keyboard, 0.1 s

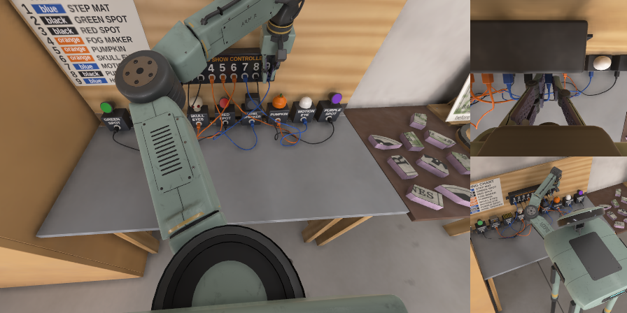R 111 311 588, -1 97 26, 100 0 6, 13. Base. Head -4 52. Camera 543, 0 79 61, 100 0 0

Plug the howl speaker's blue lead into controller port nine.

> z13
